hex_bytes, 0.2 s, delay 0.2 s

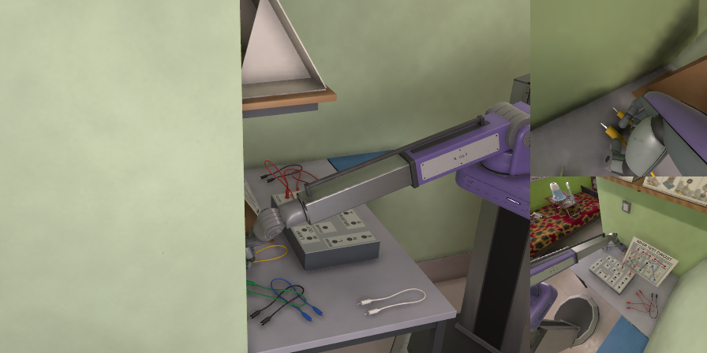R -78 1124 1523, -6 99 -9, -61 4 79, 5, tips 18 31 104, 18 65 105, 6 37 87, -8 31 78, -18 32 70. Base. Camera 1928, 0 47 88, 100 0 0

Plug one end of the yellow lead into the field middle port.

7FA7FF8158037F8802F21800800800800800800800800800800800800800800800800800800
